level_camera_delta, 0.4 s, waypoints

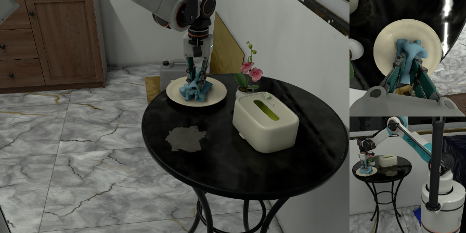R 67 572 1029, 0 100 0, -95 0 31, 17. Camera 1481, 0 57 82, 100 1 0

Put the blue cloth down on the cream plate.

R501501499500500500492
